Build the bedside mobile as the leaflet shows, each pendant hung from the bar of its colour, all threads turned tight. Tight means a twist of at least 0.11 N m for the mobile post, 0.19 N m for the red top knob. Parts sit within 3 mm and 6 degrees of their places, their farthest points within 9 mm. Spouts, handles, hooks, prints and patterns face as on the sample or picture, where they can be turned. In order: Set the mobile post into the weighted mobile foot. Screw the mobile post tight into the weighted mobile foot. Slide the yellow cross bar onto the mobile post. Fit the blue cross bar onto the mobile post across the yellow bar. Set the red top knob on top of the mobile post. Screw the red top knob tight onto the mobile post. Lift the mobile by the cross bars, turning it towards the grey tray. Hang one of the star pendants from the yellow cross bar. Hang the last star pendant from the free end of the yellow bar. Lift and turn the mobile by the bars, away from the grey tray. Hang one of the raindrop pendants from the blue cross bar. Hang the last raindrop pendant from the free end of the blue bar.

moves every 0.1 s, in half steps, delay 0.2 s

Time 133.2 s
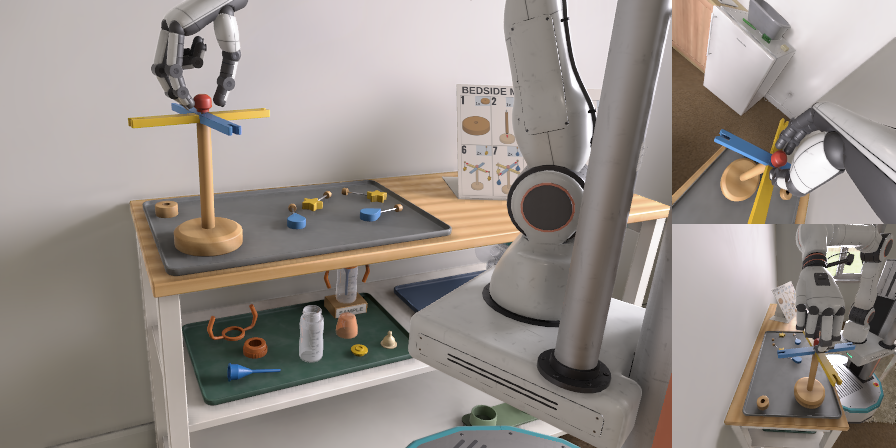C522 R445541489499600501416500446036t521537677i533595678m509595678r486557594l470555584e570483455

R504506495497428497500i500495500m500496500
R508516491497436495500t500505500i500495500m500495500
R514528486495444491500t500505500i500499500
R517536486495460488500t500500499m500495500
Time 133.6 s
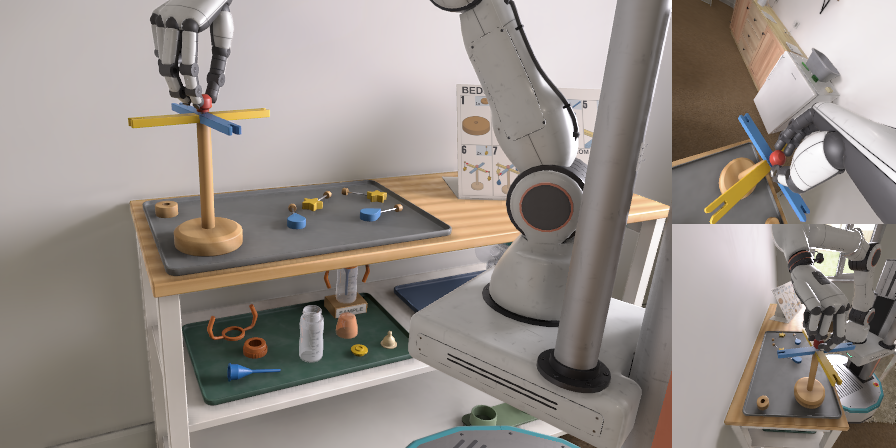C522 R445539490496600501458499409026t521543677i534591679m509591678r486557594l470555584e554490465

R517536486495482488500t500499499m500495500
R517532486495506488500t500505499i500495499m500499500
R513524490498530490500t500512498i499493498m500499499r500501497l500501498
R508512494500550497500t502518496i499492498m499497498r500500496l501500496
